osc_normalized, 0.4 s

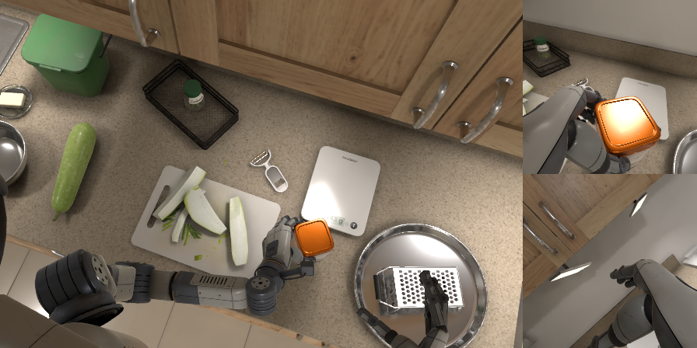R 498 -49 457, -1 99 -14, 99 3 13, 96, tips 15 -12 123, 21 106 124, 4 106 125, -13 107 122, -28 104 102. L 479 141 146, 64 -13 -75, -19 -98 1, 68, tips 15 -4 125, 20 -88 125, 4 -87 126, -12 -84 122, -27 -84 109. Camera 231 -29 1281, 19 30 -93, 89 -46 4

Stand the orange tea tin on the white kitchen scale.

[0.000, 0.000, 0.000, 0.000, 0.000, 0.000, -1.00, 0.000, 0.000, 0.000, 0.000, 0.000, 0.000, 0.000, 0.000, 0.000, 0.000, 0.000, 0.000, 0.000, 0.000, 0.000, 0.451, 0.317, -0.014, -0.004, -0.001, -0.087, -0.11, 0.000, 0.000, 0.000, 0.000, 0.000, 0.000, 0.000, 0.000, 0.000, 0.000, 0.000, 0.000, 0.000, 0.000, 0.000]
